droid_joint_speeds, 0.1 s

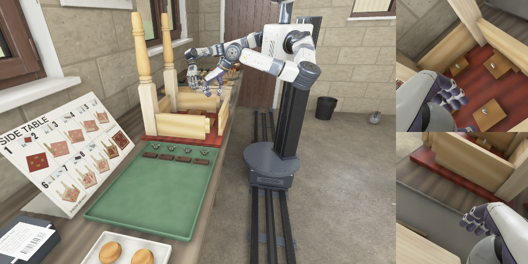R joints 68 41 -70 82 99 -71 -25, 565 -151 871, -27 1 -96, 43 90 -11, 74, tips 15 2 124, 21 91 126, 4 91 126, -13 91 121, -28 93 108. L joints 57 58 -44 97 77 -75 -1, 582 307 952, -7 1 -100, -86 51 6, 32, tips 15 -23 124, 21 -70 125, 4 -70 125, -12 -71 121, -28 -73 109. Torso joints 647. Base. Camera 871 1290 1284, -17 -86 -47, -98 22 -3

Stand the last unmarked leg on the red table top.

[-0.10, 0.05, 0.17, -0.43, 0.49, -0.19, -0.41, 0.23, 0.000, 0.000, 0.000, 0.000, 0.000, 0.000, 0.000, 0.000, 0.000, 0.000, 0.000, 0.000, 0.000, 0.000, 0.000, 0.00, 0.00, 0.00, 0.00, 0.00, 0.00, 0.00, 0.67, 0.000, 0.000, 0.000, 0.000, 0.000, 0.000, 0.000, 0.000, 0.000, 0.000, 0.000, 0.000, 0.000, 0.000, 0.000, 0.000, 0.000, 0.000, 0.00]
